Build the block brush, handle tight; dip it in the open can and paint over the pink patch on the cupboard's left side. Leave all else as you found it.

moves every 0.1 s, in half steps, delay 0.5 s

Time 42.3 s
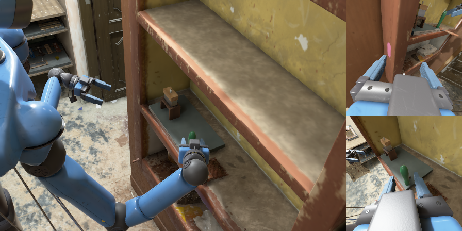C543 R530736474503542591600500497052e470765415 L441767569594524477476500403094e377775507

R499516534
R499510526500500500460
R500508516500500500460
R500504510500500500460
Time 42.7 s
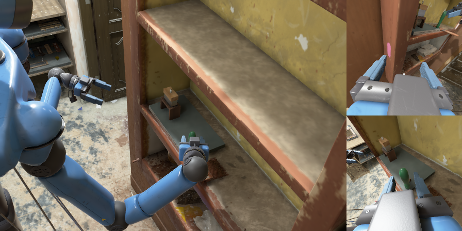C543 R531739480502542591600500497052e469765418 L441767569594524477476500403094e377775507

R500502504
R500500500500500500460
R500498500500500498470
hold
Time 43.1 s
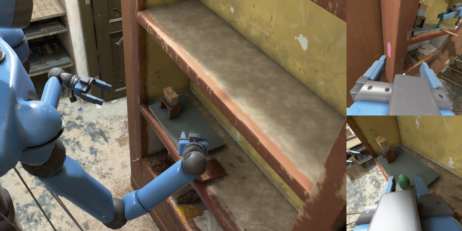C543 R531742488502542591600501497052e467766421 L441767570594524477476500403094e377775507

hold
hold
hold
hold
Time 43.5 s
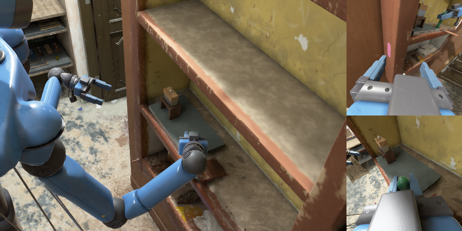C543 R531743490502542591600501497029e467766421 L441767569594524477476500403094e377775507

R500488498
R500476502
R494458514500494500500
R485446530500486502500
R477442551500476500500
R466446569502468500500
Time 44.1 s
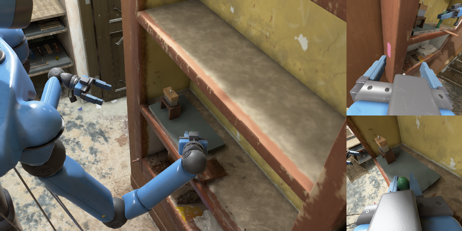C543 R531743490503542591600500497028e467766421 L441767569594524477476500403094e377775507

R462450577502464500500
R462452577502464500500
R462454575502464500500
R462456573502464500500
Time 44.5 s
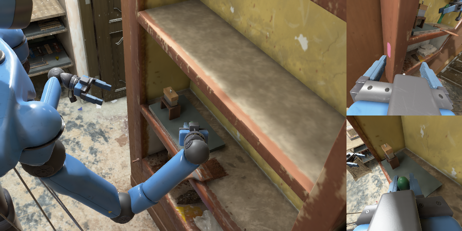C543 R529733494496542591600500505028e472762424 L441767569594524477476500403094e377775507

R464458573502464500500
R464460573502464500500
R464462573502464500500
R466466569500464500500
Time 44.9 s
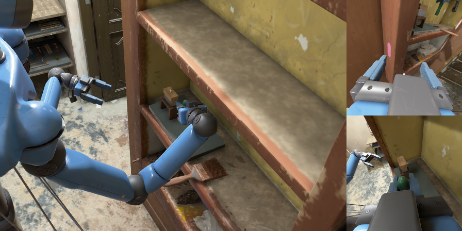C543 R521722511471541587595500531028e482753435 L441767570594524477476500403094e377775507

R470478563498466500500
R472492553496470498500
R481502535498480498500
R489508518498488498500
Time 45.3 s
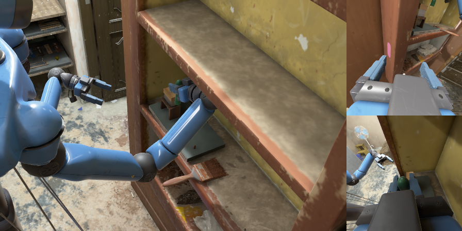C543 R513713528448540576582499557028e489740448 L441767569594524477476500403094e377775507

R496508504
hold
hold
hold
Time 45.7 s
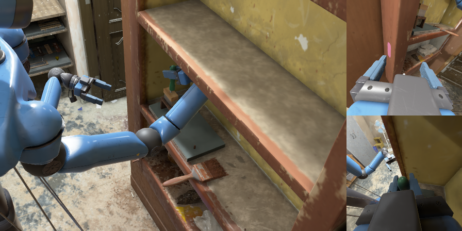C543 R507710541431541560566500576028e492725461 L441767570594524477476500403094e377775507

R500500500
R502502500
R502506500
R500508500
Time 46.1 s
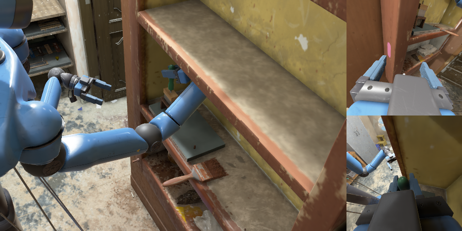C543 R506711542429542557563500578028e492722464 L441767569594524477476500403094e377775507

R500510498
R500512498
R500512500
R500510500
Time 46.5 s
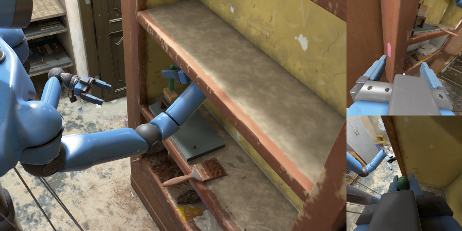C543 R506711542430542557563500578028e492722464 L441767570594524477476500403094e377775507

hold
hold
R502500502502516502500
R506500506502534502500
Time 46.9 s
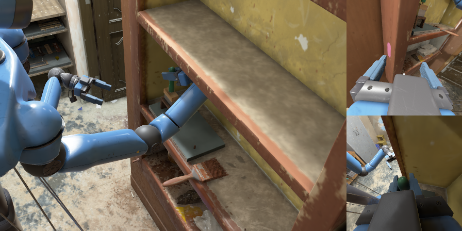C543 R506714542429542557563500578028e491723463 L441767569594524477476500403094e377775507

R508502508502552500500
R512502508500568500500
R514502508502574500500
R516502506502574500500
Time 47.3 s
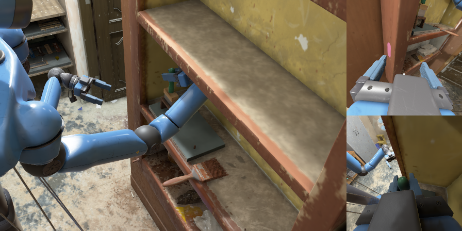C543 R506715542430542558564500577028e491723463 L441767570594524477476500403094e377775507

R518502505502576502500
R518502503502576502500
R516500500502576500500
R516500496502576500500
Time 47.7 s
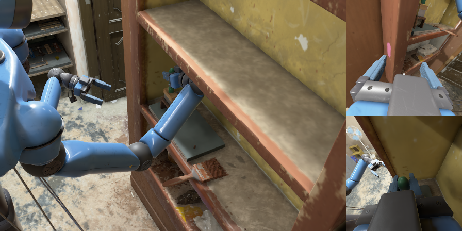C543 R509715544461542582590500543028e484738458 L441767569594524477476500403094e377775507

R516500494502576500500
R516500492500576500500
R514500490500576500500
R512500488500576500500
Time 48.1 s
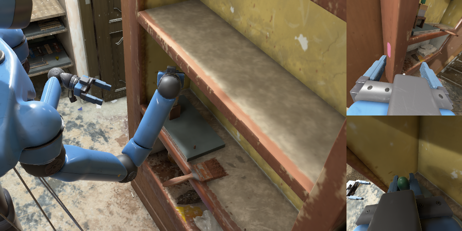C543 R512715544511542590599500487028e472751455 L441767569594524477476500403094e377775507

R510500486502574500500
R508500484502576500500
R504500484500576500500
R502500484500574498500
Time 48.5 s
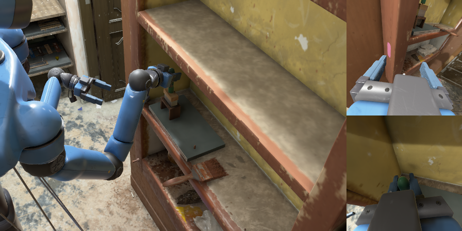C543 R516715543558542570577500436028e458755460 L441767569594524477476500403094e377775507

R500500486500560498500
R500500490500542500511
R500500494500522500500
hold
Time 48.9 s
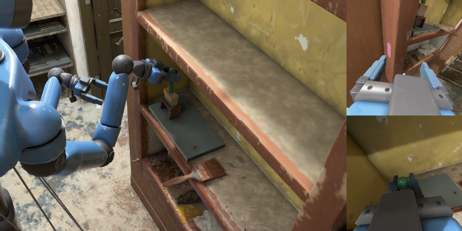C543 R518715540587542527530500405028e449750470 L441767569594524477476500403094e377775507

hold
R500498500502498500500
R500500504500486500500
R500500508500468498500
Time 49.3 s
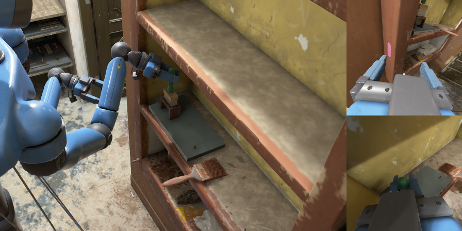C543 R518715537591541491490500400028e447740481 L441767570594524477476500403094e377775507

R500500512500444496500
R498498516500424494500
R494498516502416492500
R492498514504418492500
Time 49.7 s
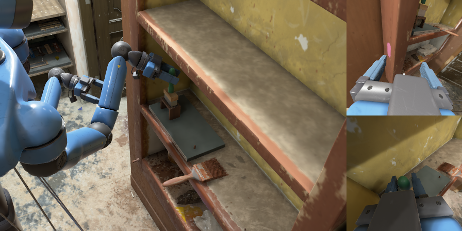C543 R518715537591541492491501400039e447739481 L441767569594524477476500403094e377775507

R490498516506420494500
R488498516506422496500
R486498514506424496500
R484500512506426498500
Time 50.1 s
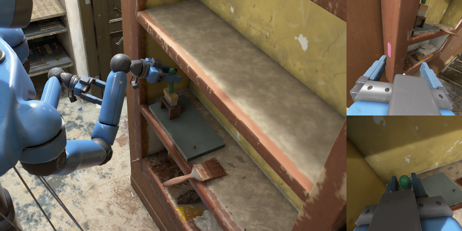C543 R517715541586538534537500407039e448749471 L441767570594524477476500403094e377775507

R484500508506426498500
R482498505506424498500
R482500503506422500500
R482500501506418502500
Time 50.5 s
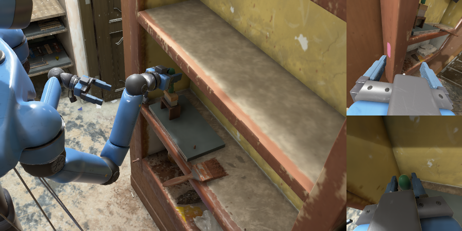C543 R515714544553532579583500444039e455758457 L441767569594524477476500403094e377775507

R480500497506418504500
R482498493506420504500
R484496492506428504500
R486496492506436504500
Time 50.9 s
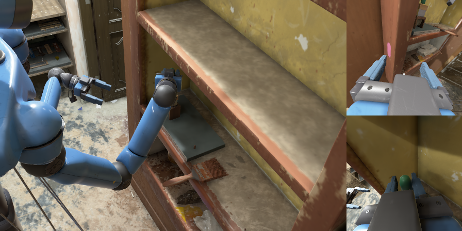C543 R511714545503527596600499497039e467756451 L441767569594524477476500403094e377775507

R488498490504442504461
R488498490502452504500
R492498494500464502500
R496498496500480500500
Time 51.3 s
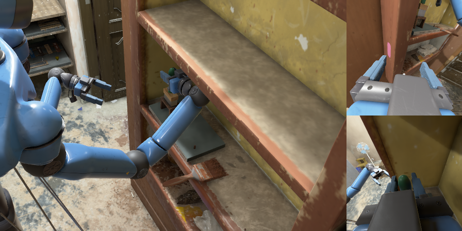C543 R507714545447522582584500555039e482744454 L441767569594524477476500403094e377775507

R498498498500494500500
R498500500
hold
hold
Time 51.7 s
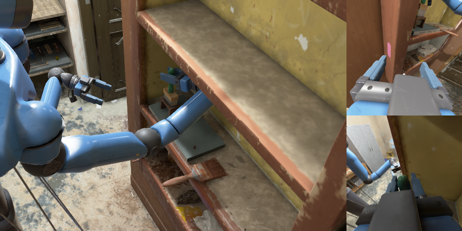C543 R504713543418517554555500583031e491725462 L441767570594524477476500403094e377775507

hold
hold
R502498506500518500500
R506498510500536500500
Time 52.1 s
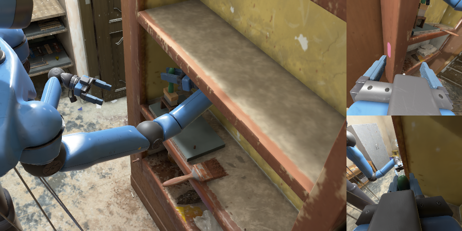C543 R504713542415518550550500586029e493719464 L441767569594524477476500403094e377775507

R508500510502550500500
R512498512502558500500
R516498512502566500500
R518500513502572500500
R520500509502576500500
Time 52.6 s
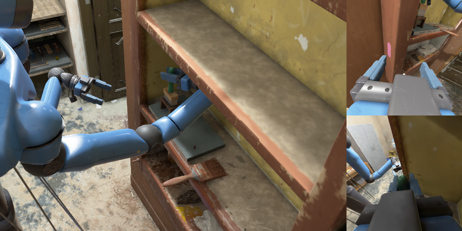C543 R505713543420518557558501581029e492722463 L441767570594524477476500403094e377775507

R522498507502576500500
R522498505500576500500
R522498501500574500500
R520498497502570500500
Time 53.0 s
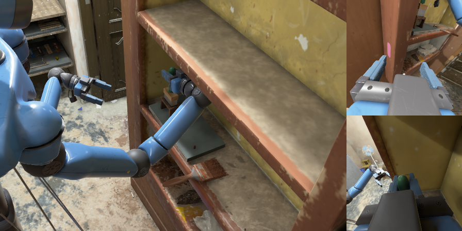C543 R508714546454518587589501546029e482743454 L441767569594524477476500403094e377775507

R518498495500568498500
R518498493500566498500
R516498490500564500500
R516498490500564500500
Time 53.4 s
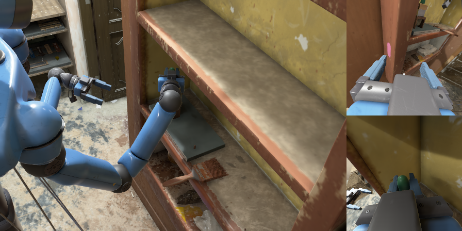C543 R512714547509518598600500490029e467757449 L441767569594524477476500403094e377775507

R514498488500568500500
R512500486500570500500
R510500484500572500500
R509500480500576500500
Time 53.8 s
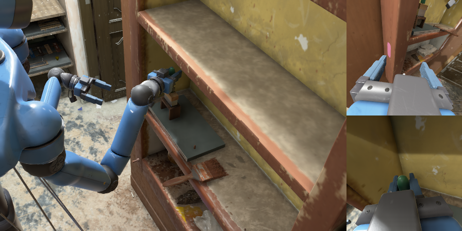C543 R516713545556518581582500443029e455762451 L441767569594524477476500403094e377775507

R505498480500572500500
R502498484500560500500
R500498488500540500510
R500498494500520500500
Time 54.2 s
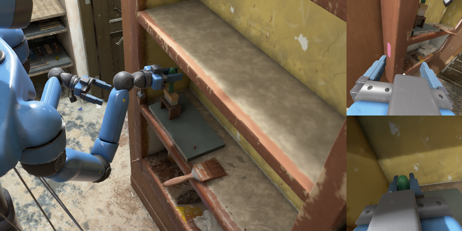C543 R519713542588518543544500410029e447759460 L441767569594524477476500403094e377775507

hold
hold
R500500500500492500500
R500500506500476502500
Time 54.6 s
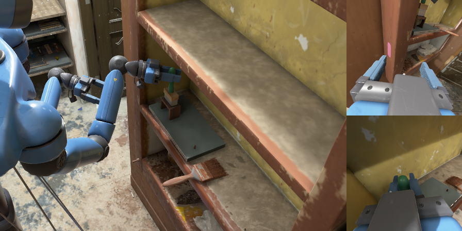C543 R520713538598517497497500400029e444748474 L441767570594524477476500403094e377775507

R500502514500456502500
R497502520500436500500
R495500520500422500500
R491498518500422500500
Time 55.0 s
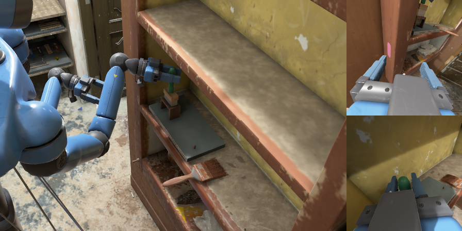C543 R520713538598517492492500400039e445745477 L441767569594524477476500403094e377775507

R488498516502428500500
R488500516500432500500
R486502516500432500500
R484500514500432500500
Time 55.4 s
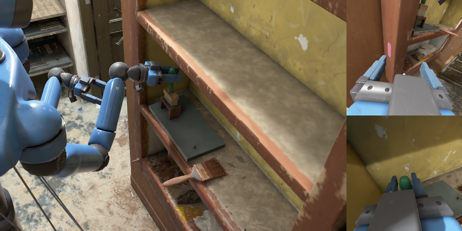C543 R520714541594518530530500405039e445753468 L441767570594524477476500403094e377775507

R484500510500434500500
R482500507500432500500
R482502505500430502500
R480502503500430502500
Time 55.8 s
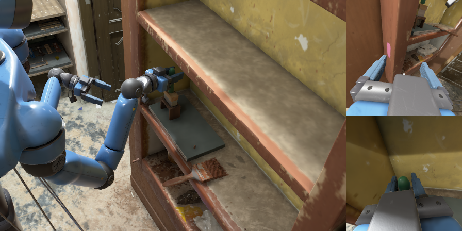C543 R517713545565518574575500434039e451761455 L441767569594524477476500403094e377775507

R478502501498424500500
R476502497498414500500
R476500491500412500500
R480498487500422500500
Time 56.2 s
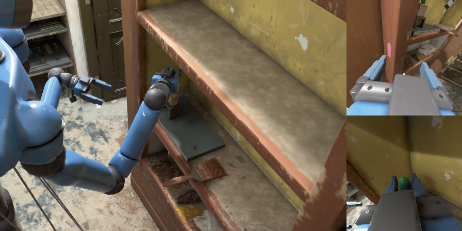C543 R513713547521517596598500479039e460760449 L441767569594524477476500403094e377775507

R484498488500432500500
R486498486498438500461
R486498488498446500500
R490498490500458500500
